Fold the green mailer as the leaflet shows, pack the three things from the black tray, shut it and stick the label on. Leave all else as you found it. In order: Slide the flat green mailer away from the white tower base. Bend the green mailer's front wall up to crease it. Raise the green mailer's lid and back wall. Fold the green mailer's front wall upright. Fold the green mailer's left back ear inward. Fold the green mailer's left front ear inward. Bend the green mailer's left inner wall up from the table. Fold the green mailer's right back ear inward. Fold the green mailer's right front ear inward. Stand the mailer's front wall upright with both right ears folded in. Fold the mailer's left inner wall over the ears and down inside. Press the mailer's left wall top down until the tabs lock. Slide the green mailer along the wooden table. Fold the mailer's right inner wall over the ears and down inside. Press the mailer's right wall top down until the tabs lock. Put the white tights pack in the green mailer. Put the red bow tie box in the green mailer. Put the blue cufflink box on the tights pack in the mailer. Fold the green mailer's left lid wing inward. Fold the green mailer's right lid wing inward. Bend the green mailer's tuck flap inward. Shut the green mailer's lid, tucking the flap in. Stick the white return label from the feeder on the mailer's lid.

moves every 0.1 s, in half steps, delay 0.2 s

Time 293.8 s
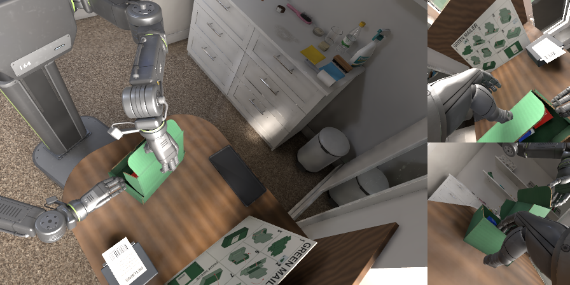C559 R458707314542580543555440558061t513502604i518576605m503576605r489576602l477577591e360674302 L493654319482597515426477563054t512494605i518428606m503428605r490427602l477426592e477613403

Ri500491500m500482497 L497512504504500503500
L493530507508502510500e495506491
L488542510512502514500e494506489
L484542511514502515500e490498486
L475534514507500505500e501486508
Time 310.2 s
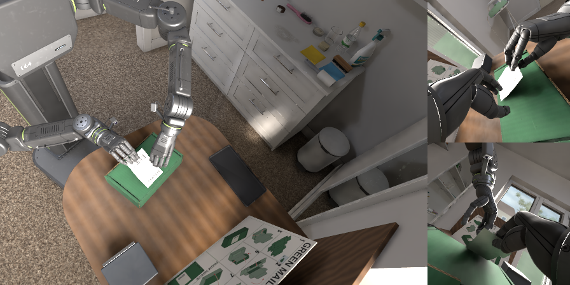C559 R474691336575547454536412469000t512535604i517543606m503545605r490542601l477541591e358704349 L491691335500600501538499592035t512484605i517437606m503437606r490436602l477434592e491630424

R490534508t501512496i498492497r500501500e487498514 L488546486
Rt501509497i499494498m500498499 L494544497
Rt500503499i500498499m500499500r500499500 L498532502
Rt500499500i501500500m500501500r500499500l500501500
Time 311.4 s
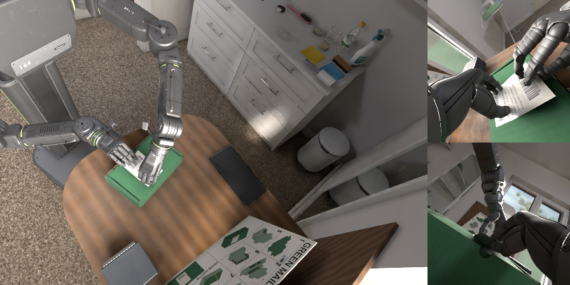C559 R472698338575547454536412469012t512526604i518549605m503552605r490550602l476550591e356704351 L486701328500600500543500590034t513485605i518437605m504438605r490436602l477434592e487636418

Li500499500
R498498502 Lm499497501
R498496502
R496492501
R488492508t501498501
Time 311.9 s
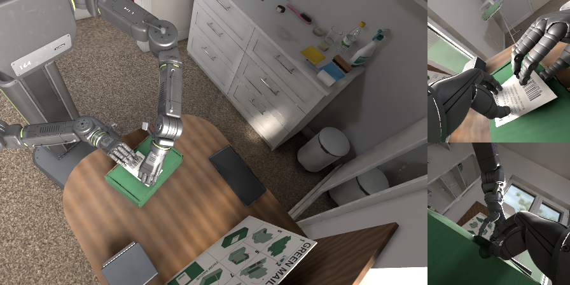C559 R472698338575547454536412469018t512522604i518553606m503553605r490553602l476554592e356704351 L486701328500600500543500590034t512485605i518437605m503438605r490436602l477434592e487636418

R481494513t501500501 Lm500497501
R472498519
R470498519t500504500 Li500499500
R466494518t499505500 Li500499500m500497502
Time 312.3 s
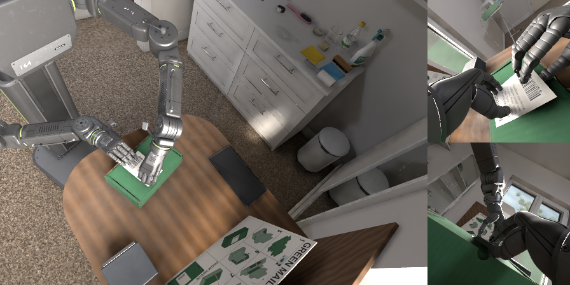C559 R470697339575547454536412469020t513520605i518553606m503553605r490553602l476554592e354704352 L486701328500600500543500590035t513484605i518437605m503437605r490436602l477434592e487636418

R463488516
R457476513
R456468508 Lt500501499
R467474504
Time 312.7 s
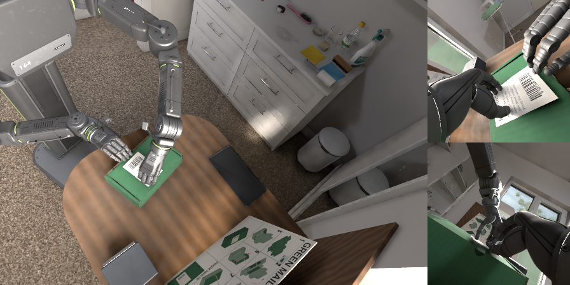C559 R465696342575547454536412469015t513525605i518553606m503553605r490553602l476554592e349703353 L486701328500600500543500590035t513484605i518436605m503437605r490436602l477434592e487636418

R480484500 Li500501500m500496502
Lt500500501
hold
Lm500495502
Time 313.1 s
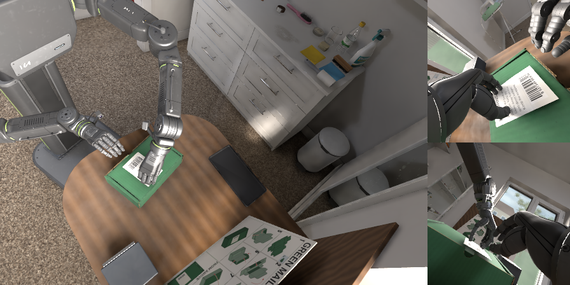C559 R460692343575547454536412469014t512526605i518553606m503553605r490553602l476554592e345703353 L486701328500600500543500590036t513485604i518436605m503438605r490436602l477434592e487636418

Lt500499500
hold
hold
R502500500
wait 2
Lm500495502
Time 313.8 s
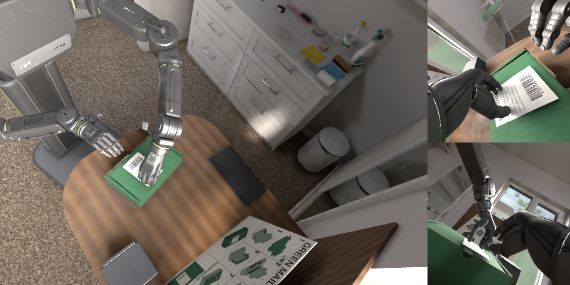C559 R460692343575547454536412469014t512526605i518553606m503553605r490553602l476554592e345703353 L486701328500600500543500590035t513485605i518437605m503437605r490436602l477434592e487636418

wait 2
R489498482499486506500t500496499i500505499m500505500r500505500l500505500 L490492508
R480496466498472510500t500490499i500510499m500511500r500509500l500509500 L481480515
R470494450500462514500t500485500i500515500m500514500r500514500l500513500 L463480526
R465492447499458516500t500486500i500514500m500513500l500512500 L452486532m500500499
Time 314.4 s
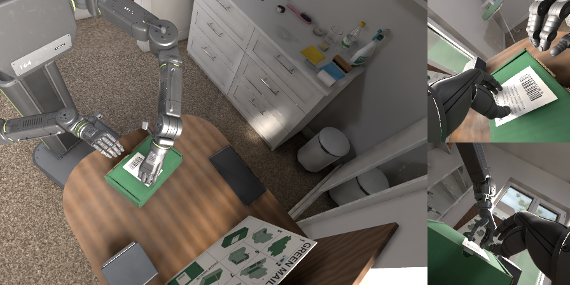C559 R459693341577549458540413471023t512522604i518557605m503557605r490557602l476559592e343702349 L485700329500600500543500590037t513485605i518437605m503434607r490436602l477434592e488635419

R465490447499456516500r500510500l501507500 L458506529m500503499
R467490445499456516500l500505499 L474522520m500504499e503500507
R469492444499456518500 L488524510m500503499
R472492442499456518500m500501500 L493514505
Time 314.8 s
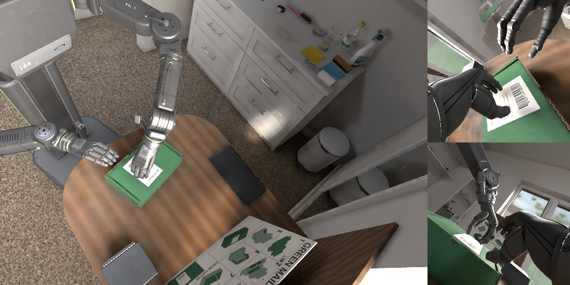C559 R454692333580555477553417482049t512509604i518571605m503570605r490570602l477571592e334691329 L479700333501600500543499590036t513484604i518437605m503435606r490436602l477434592e490632423

R470490438498456520500t500494500i499506500m500506500r500506500l501504500 L490492508
R473488436498458520500t500488500i499511500m500512500r500511500l501508498 L481480515
R474484428498458522500t500484499i500515500m500516500r500515500l500511496 L467478525
R477480423498460524500t500486499i500512500m500514500r500513500l499511495 L456488533
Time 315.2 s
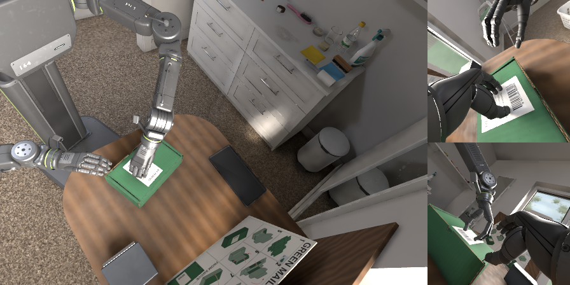C559 R449691323577564496564423497061t512503605i517577605m503576605r490577602l477577591e328674311 L478700334500600500543499590035t512484604i518437605m503437605r490436602l477434592e490631423

R478478415495462528500 L462508530
R479478411495462530500i500502499e512404445 L474524520
R479478409495462530500e515426460 L490524510e502508498
R481478413495466528500 L497512506t500503500i500497500m500497500r500497500l500497500
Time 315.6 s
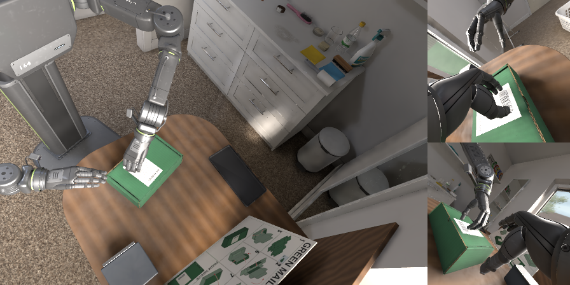C559 R446688311567574511572433514081t512489603i518587605m503590605r490589602l476587586e328656299 L472700338501600500543499590035t512484604i518437605m503437605r490436602l477434592e491629426

R485484436497476520500 L508482512500496500500t500509500i500490500m500490500r500492500l500492500
R490490466498486512500 L518458524500488500500t500517500i500482500m500484501r500487500l501491499
L541434542500476500500t500520500i500482500m500479500r500485500l500486496
L558422563498466500500t500518499i500486500m500482500r500485500l500486494e512428571
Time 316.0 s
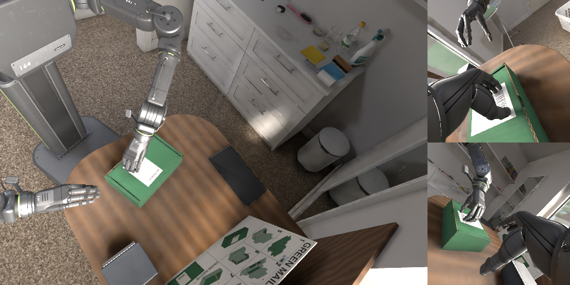C559 R443686299555581519577442526081t512489603i517586605m503590605r490590602l476588586e330650296 L473699339500600500541499591052t512492605i518428605m503428605r489428602l477427592e492627427

L573426580496460501500i500492499r500487500
L579436591494460501500i500495499l500495497
L582450598491462503500
L583462604487466502500e499484624
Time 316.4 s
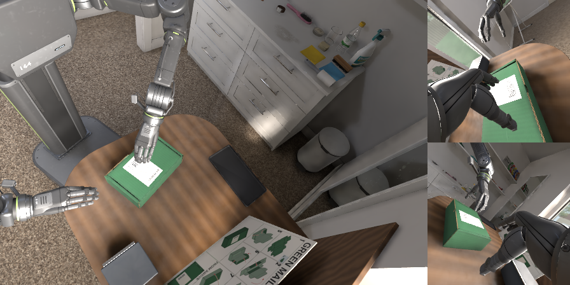C559 R442686299554582519577443527081t512489603i517586605m503590605r490590602l476588586e330650296 L484688349500600498522501598081t512510603i518414605m503411605r489411602l477415587e494616441

L584472608486470502500e492496627
L584478612484472501500
L584480612482474501500
L579482607484474499500
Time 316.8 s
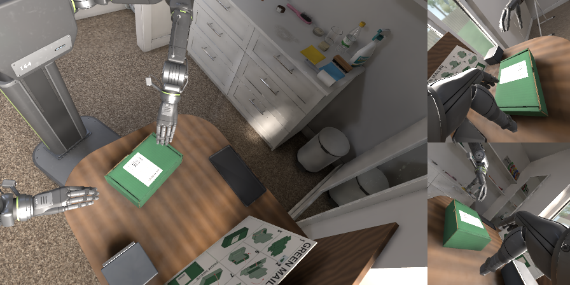C559 R442686299554582519577443527081t512489603i517586605m503590605r490590602l476588586e330650296 L497683365500600491504509599081t512510603i518411604m503410605r489410602l477415587e493615462

L557488579488482500500
hold
L511498516498496500500
hold
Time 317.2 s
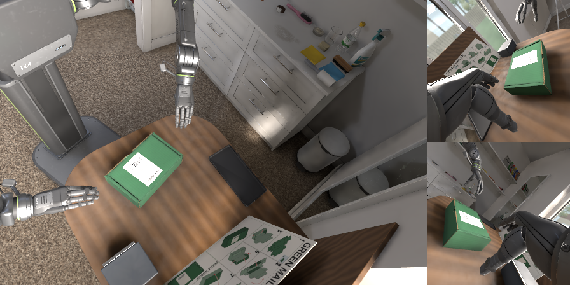C559 R442686300554582519577443527081t512489603i518586605m503590605r490590602l476588586e330650296 L508680379501598483493517598081t512510603i518411604m503410605r489410602l477415587e490619478

hold
hold
hold
hold
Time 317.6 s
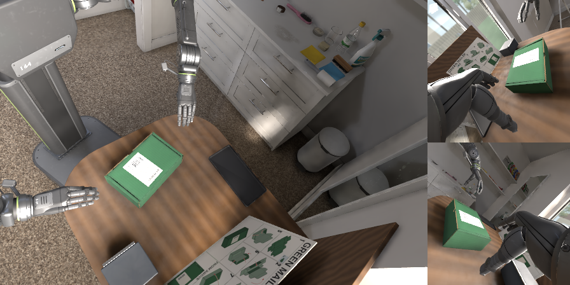C559 R442686299554582519577443527081t512489603i518586605m503590605r490590602l476588586e330650296 L509681379502599483492517598081t512510603i518411604m503410605r489410602l477414587e490619478

R497498504
hold
hold
R498498502
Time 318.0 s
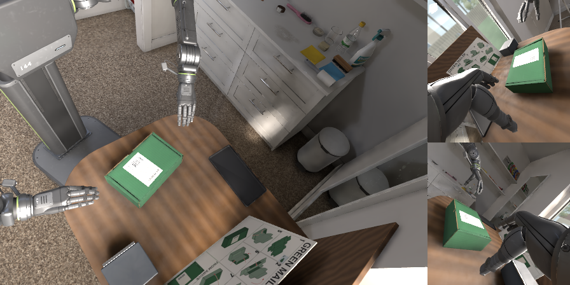C559 R442686300554582519577443527081t512489603i518586605m503590605r490590602l476588586e330650296 L509681379502599483492517598081t512510603i518411604m503410605r489410602l477414587e490619478

hold
hold
hold
hold
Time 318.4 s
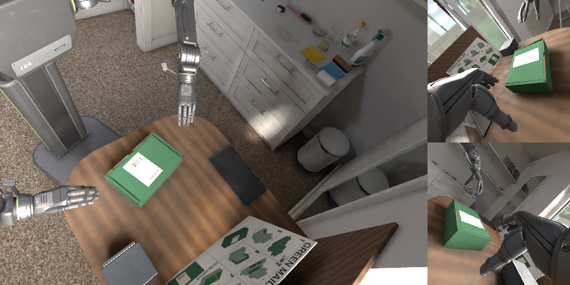C559 R442686300554582519577443527081t512489603i518586605m503590605r490590602l476588586e330650296 L509681379502599483492517598081t512510603i518411604m503410605r489410602l477414587e490619478

done
